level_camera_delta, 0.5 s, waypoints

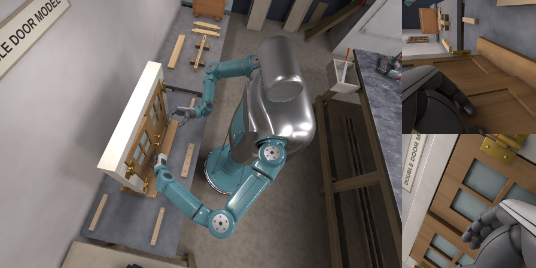R -66 747 428, -34 -27 -90, -93 -7 37, 36, tips 15 21 124, 21 72 125, 4 72 125. L -184 923 289, -68 71 21, -29 0 -96, 12, tips 16 -28 124, 16 -66 126, 6 -43 74. Base. Camera 1098, 7 89 44, 100 -7 0

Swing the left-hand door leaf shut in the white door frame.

R500500500t500500500i500500500m499500500 L488500503500489500499t500500500i500500500m500500500 B500501500
